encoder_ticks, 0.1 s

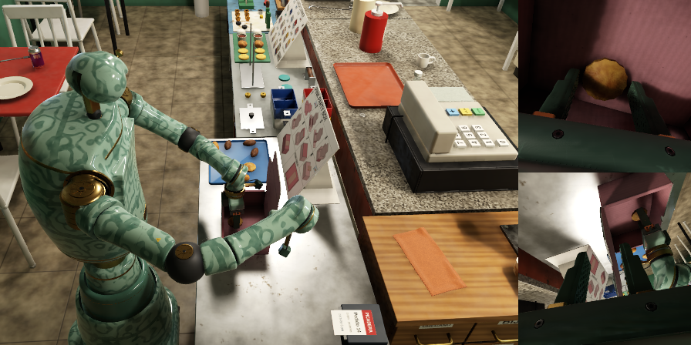R joints 94 43 -82 71 149 -99 -28, 566 -205 1063, -7 57 -82, -99 4 11, 35. L joints 52 13 -62 91 91 -127 -68, 446 41 845, 0 -1 -100, 8 -100 1, 56. Torso joints 340. Base. Camera 384 -1093 2045, 9 75 -66, 99 -10 3
3116,2532,1116,2851,3743,924,1725,35,2642,2194,1344,3085,3085,602,1271,56,340,0,0,2048

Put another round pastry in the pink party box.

3116,2532,1116,2851,3742,925,1725,35,2707,2214,1330,3135,3204,537,1363,56,340,0,0,2048
